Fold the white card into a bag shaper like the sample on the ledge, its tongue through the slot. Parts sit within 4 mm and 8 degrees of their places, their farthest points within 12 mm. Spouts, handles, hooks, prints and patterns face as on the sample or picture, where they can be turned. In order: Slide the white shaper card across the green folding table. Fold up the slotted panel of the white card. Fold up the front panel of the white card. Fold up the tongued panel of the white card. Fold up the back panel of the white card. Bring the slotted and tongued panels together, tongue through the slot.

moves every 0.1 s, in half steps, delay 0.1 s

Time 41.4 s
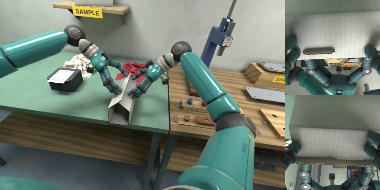C538 R497588378430571506498507400099t500442645i512559646m488558646e570575312 L484585377569572491519494598102t500559645i512439646m488441646e388557333

R499504516503502501500t500508501i500492501m500494501 L503504514i500507501
Rt500510501i500490502m500493501 Lm500503500
L503504505i500506501
Rt500503500i500493501 Li500506501
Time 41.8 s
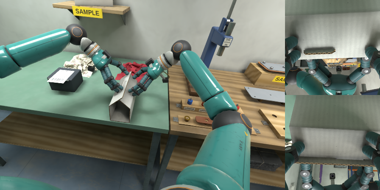C538 R497588380430571507498507400089t500449646i512557646m488554647e568575314 L484585379569572492518494598101t500560646i512441646m488442647e391557333

Rt500497500i500496501m500499500 L502504504502498499500i500506501
R507492501t500495500i500498500m500501500 L492492502t500499499i500507501
R521474501t500494499i500499500m500503500 L478474505
R533446499t500495499i500502500m500504500e517466494 L464446505i500501500m500499500
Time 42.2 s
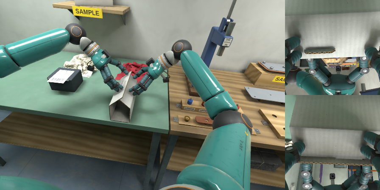C538 R498587380430571507498507400089t500448646i512554647m488552647e568575313 L483583379569572492518493598098t500559646i512446647m488444647e391556333

R538422494i500502500 L461422502i500496499m500498500
R533416494t500498500 L467418501e487450497
R523426497 L477426503
R513454500 L487452502i500498500
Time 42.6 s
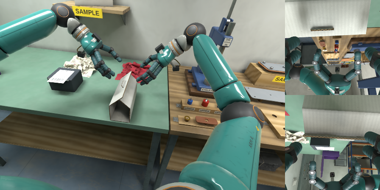C538 R505571379430571508497508400095t500443645i512556647m488555647e570566313 L476568380569572493518493598099t500559645i512443646m488442647e387549332

R505480502 L496480500
hold
hold
hold
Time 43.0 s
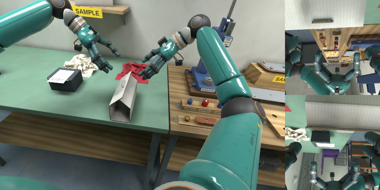C538 R506567380430571508497508400096t500443646i512556647m488556647e570563314 L475564380569572493517493598100t500559645i512442647m488442647e387545332

hold
hold
hold
hold
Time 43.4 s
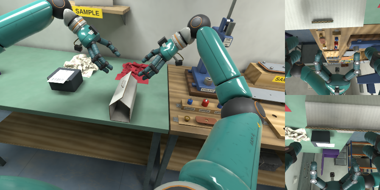C538 R506567380430571508497508400096t500443646i512556647m488556647e570563314 L475564380569572493517493598100t500559645i512442647m488442647e387545332

hold
hold
hold
hold
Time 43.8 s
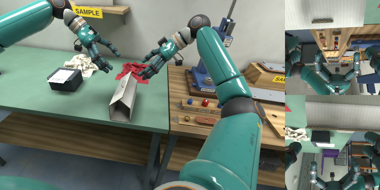C538 R506567380430571508497508400096t500443646i512556647m488556647e570563314 L475564380569572493517493598100t500559645i512442647m488442647e387545332

done
